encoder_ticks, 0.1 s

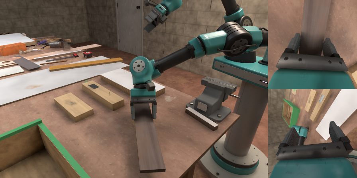R joints 0 19 108 73 -10 134, 643 -288 345, 81 3 -58, -38 -73 -57, 94. L joints -16 87 38 -63 70 -69, 875 73 70, 26 56 -79, 91 -41 1, 69. Camera 1158 551 471, -40 -79 -46, -89 46 -1
2051,2265,3279,2877,1933,3573,94,1862,3042,2479,1337,2847,1263,69

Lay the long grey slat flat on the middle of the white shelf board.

2051,2265,3278,2877,1933,3573,94,1844,2973,2614,1302,2785,1278,60
